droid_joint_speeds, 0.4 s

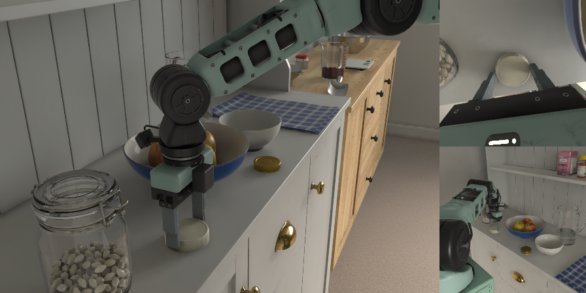R joints -43 81 8 34 -8 65 48, 720 380 26, 0 0 -100, 0 -100 0, 72. Torso joints 798. Camera 383 913 434, 42 -82 -39, -89 -45 -2

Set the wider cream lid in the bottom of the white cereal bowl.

[0.03, -0.23, 0.00, 0.21, 0.01, 0.02, 0.00, 0.38, 0.000]
